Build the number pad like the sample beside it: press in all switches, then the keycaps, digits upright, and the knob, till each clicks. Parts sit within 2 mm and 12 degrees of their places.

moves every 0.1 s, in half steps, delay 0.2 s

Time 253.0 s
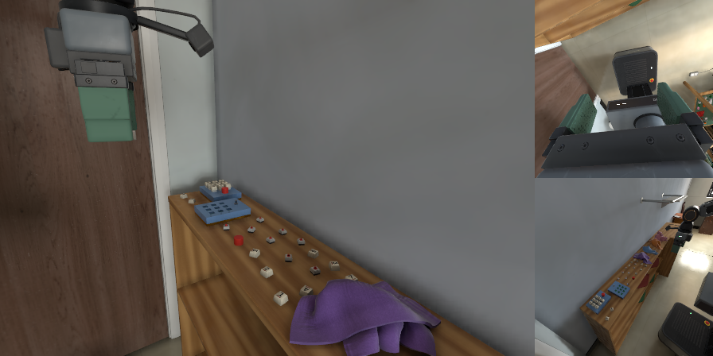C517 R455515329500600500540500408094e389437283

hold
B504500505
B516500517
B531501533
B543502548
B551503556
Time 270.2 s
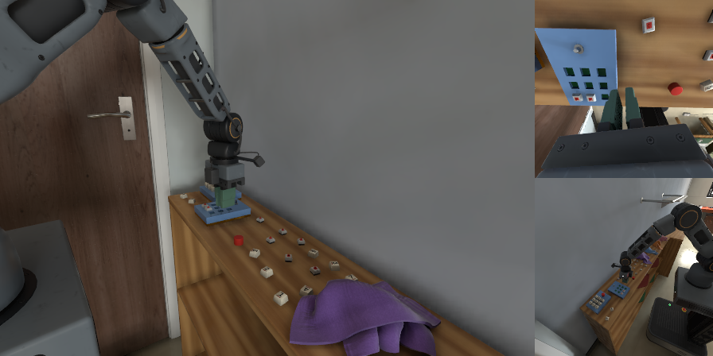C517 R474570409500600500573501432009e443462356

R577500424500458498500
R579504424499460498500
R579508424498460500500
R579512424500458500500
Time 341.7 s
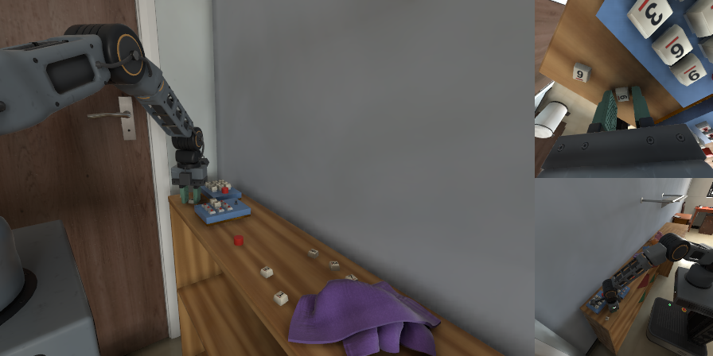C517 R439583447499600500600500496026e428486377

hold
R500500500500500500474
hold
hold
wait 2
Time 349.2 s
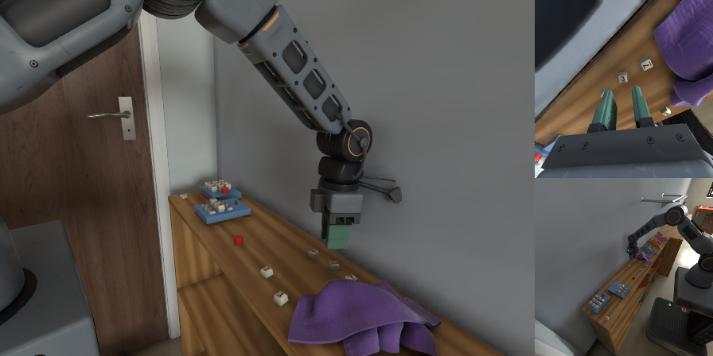C517 R531570367500600500505500400026e471468334

R500536500
R500540500
R500538500
R500530500
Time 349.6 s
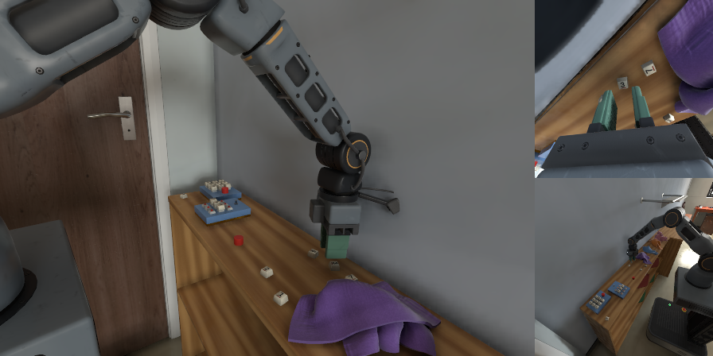C517 R531576366500600500506500400026e473471335

R500520500
R500512500
hold
R500502500
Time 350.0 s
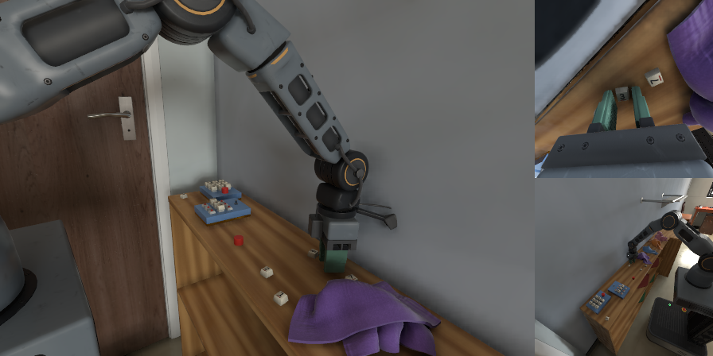C517 R531583366500600500506500400026e476475337

R500502500500500500474
hold
hold
hold
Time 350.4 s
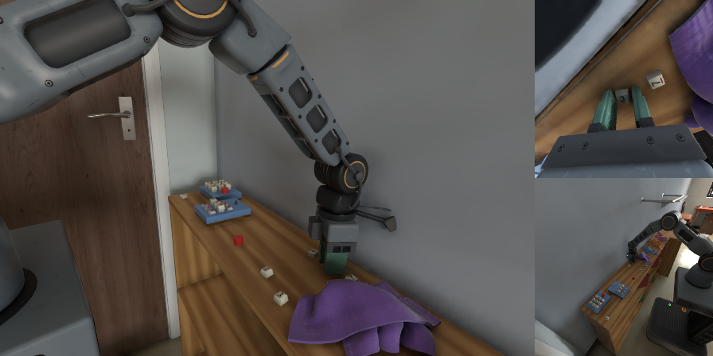C517 R531583366500600500506500400026e476475337

hold
hold
hold
hold
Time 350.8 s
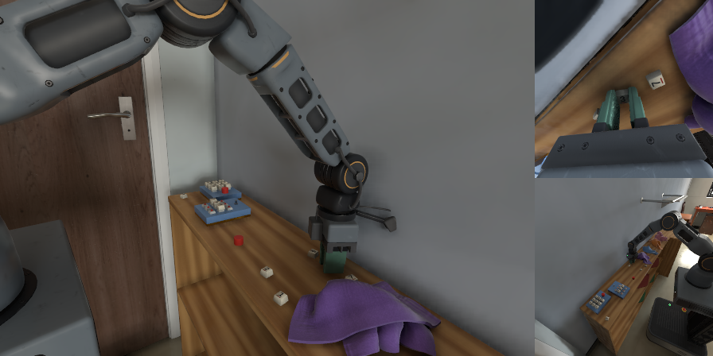C517 R531583366500600500506500400017e476475337

R500486500
R498470501
R488460507500498500500
R473458518500494500500
R446456539500488500500
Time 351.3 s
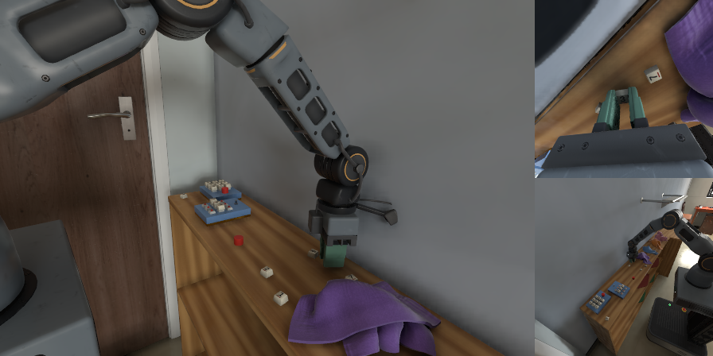C517 R530579367500600500506500400017e475473336

R421458558500482500500
R406468567500480502500
R405478566500480502500
R402486568500480500500
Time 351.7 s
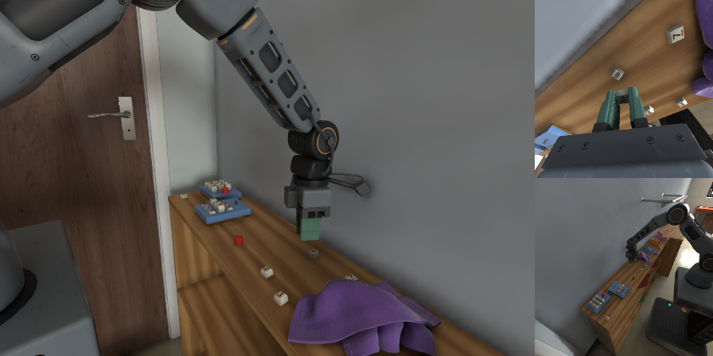C517 R517570376501600500516500401017e466465338

R400490567502478500500
R405494566501478502500
R404496568500480502500
R402500570500480502500
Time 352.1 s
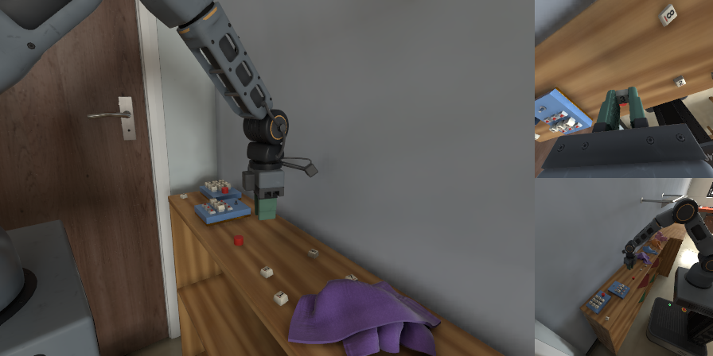C517 R495567391501600500532500405017e454459344

R402502568500478500500
R405508566500478500500
R409514565501480502500
R433520548501486502500
